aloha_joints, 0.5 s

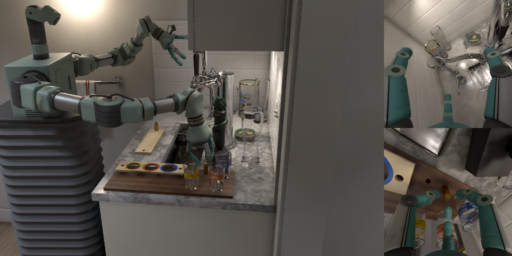R joints 85 28 -85 57 107 -97 66, 688 -257 65, 21 -3 -98, 97 -12 21, 38, tips 0 -27 147, 23 13 147, -23 13 146. L joints 83 58 -45 110 96 -101 156, 602 334 356, 81 -11 -57, -14 -99 0, 142, tips 0 82 147, 71 -41 147, -71 -41 147. Torso joints 416. Base. Camera 681 -1472 678, -3 93 -37, 100 3 -2
[1.443, 1.014, -0.782, 1.916, 1.670, -1.770, 2.725, 1.00, 0.000, 0.082, 0.147, 0.071, -0.041, 0.147, -0.071, -0.041, 0.147, 1.487, 0.485, -1.476, 0.998, 1.860, -1.686, 1.156, 0.26, 0.000, -0.027, 0.147, 0.023, 0.013, 0.147, -0.023, 0.013, 0.146, 0.416, 0.000, 0.000, 0.000]

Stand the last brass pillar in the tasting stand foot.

[1.443, 1.014, -0.782, 1.916, 1.670, -1.770, 2.725, 1.00, 0.000, 0.082, 0.147, 0.071, -0.041, 0.147, -0.071, -0.041, 0.147, 1.457, 0.482, -1.475, 0.995, 1.828, -1.651, 1.144, 0.25, 0.000, -0.024, 0.147, 0.021, 0.012, 0.147, -0.021, 0.012, 0.147, 0.416, 0.000, 0.000, 0.000]
